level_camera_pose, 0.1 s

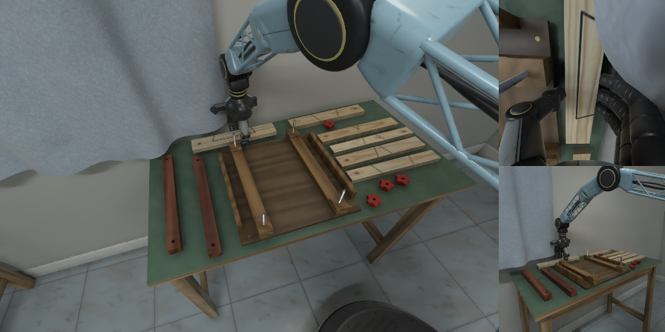R -62 577 700, -2 100 6, -27 -6 96, 53, tips 0 -40 175, 30 37 178, 0 36 178, -30 36 178. Base. Camera 1385, -4 74 67, 100 5 0
R484644425498600506473494596053t500500500i500500500m500500500r500500500 B500500500

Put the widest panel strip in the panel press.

R485638422498600506473494596038t500517496i500490498m500490498r500491498
